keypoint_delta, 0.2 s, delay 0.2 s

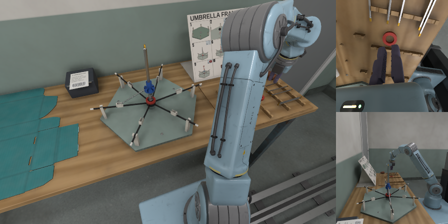R 439 409 542, 12 99 8, 67 -2 -74, 10. Base. Camera 1268, 0 75 66, 100 0 0

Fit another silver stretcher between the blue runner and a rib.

R579535519528497502510497492 B500500500
